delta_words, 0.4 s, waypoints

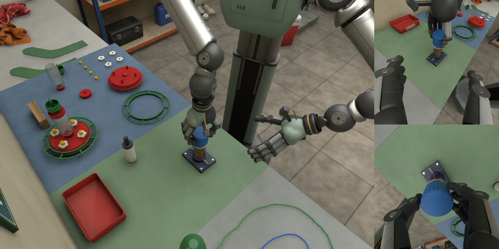R 46 715 560, 1 100 0, -98 1 -22, 56, tips 0 -37 145, 23 29 146, 0 37 147, -23 29 146. L 222 656 511, -80 58 19, 22 -1 97, 126, tips 0 76 145, 23 -74 147, 0 -74 147, -23 -74 147. Base. Camera 862, 0 76 65, 100 0 0

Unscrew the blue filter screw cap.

R left 1 down 1 near 1 cw 44 open 16t500491500i500512500m500507500r500512501 L right 0 B500500500
